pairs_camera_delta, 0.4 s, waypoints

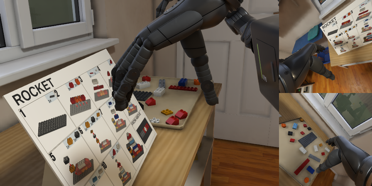R 141 -309 1180, 3 95 32, -99 0 10, 96, tips 15 -12 123, 21 106 124, 4 106 125, -13 107 122, -28 104 102. L 38 5 382, 3 94 33, 99 0 -10, 96, tips 15 12 123, 21 -106 124, 4 -106 125, -13 -107 122, -28 -104 102. Base. Camera 406, -3 -95 -32

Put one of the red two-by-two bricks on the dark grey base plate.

R: position x=+3 y=+0 z=+4 rotation rx=-0.3 ry=-0.1 rz=+0.2 | L: position x=+3 y=-4 z=+3 rotation rx=-0.3 ry=-0.1 rz=+0.2 | base forward=-1 left=-1 turn_left=+0.0
